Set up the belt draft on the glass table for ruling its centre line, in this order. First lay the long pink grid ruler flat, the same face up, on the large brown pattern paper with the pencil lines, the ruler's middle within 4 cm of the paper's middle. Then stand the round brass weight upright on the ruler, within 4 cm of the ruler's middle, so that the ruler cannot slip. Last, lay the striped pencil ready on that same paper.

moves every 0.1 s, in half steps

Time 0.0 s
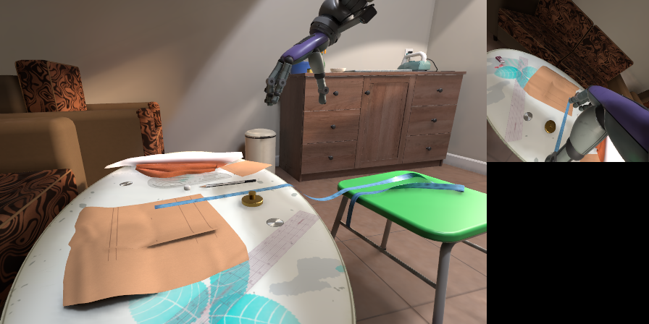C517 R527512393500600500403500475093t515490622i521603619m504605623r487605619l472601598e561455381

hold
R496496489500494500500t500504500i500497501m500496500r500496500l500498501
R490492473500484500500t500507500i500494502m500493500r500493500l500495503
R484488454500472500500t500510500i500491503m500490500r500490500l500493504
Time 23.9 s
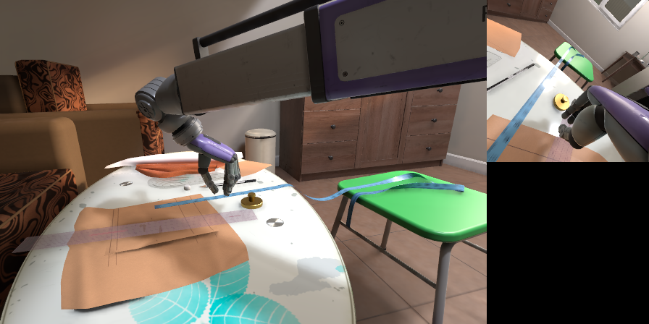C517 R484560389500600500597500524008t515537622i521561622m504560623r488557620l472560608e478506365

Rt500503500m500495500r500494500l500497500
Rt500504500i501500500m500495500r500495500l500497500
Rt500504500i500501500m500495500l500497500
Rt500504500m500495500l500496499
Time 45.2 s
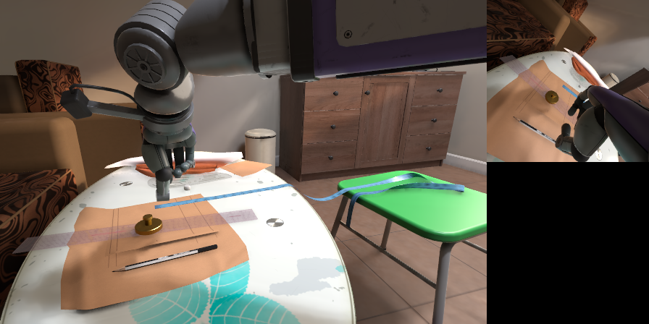C517 R467543345500600500469500595004t518531604i518564605m506536586r492531578l482532570e503492312

R500442500
R500468500
hold
hold
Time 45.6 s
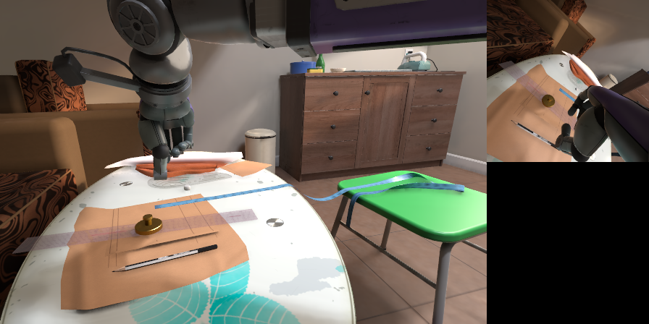C517 R467537345500600500469500595004t518531604i518564605m506536586r492531578l482532570e503486312

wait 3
R502500502
hold
R500500502
hold
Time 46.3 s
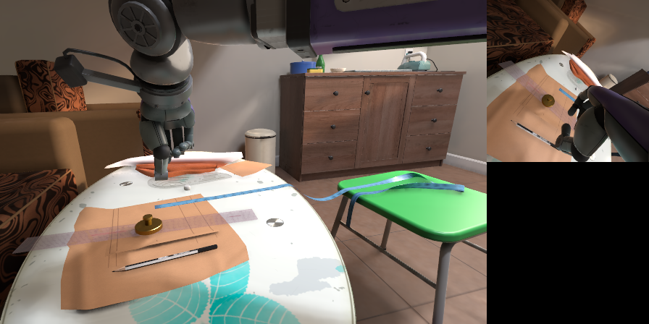C517 R467537345500600500469500595004t518531604i518564605m506536586r492531578l482532570e503486312

hold
hold
hold
hold
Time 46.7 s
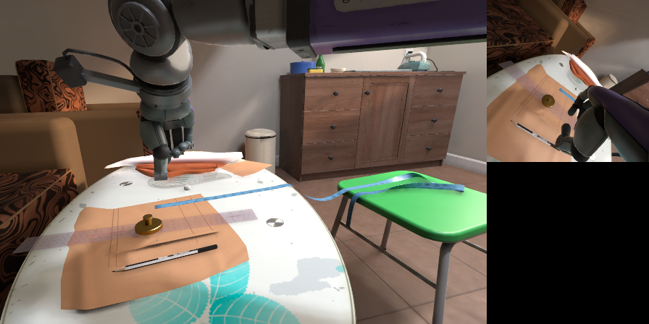C517 R467537345500600500469500595004t518531604i518564605m506536586r492531578l482532570e503486312

hold
hold
hold
hold
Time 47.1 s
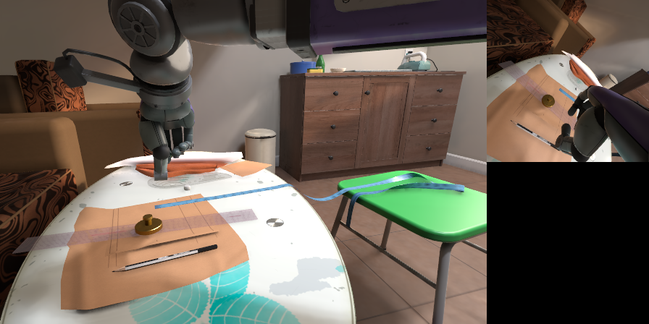C517 R467537345500600500469500595004t518531604i518564605m506536586r492531578l482532570e503486312

done
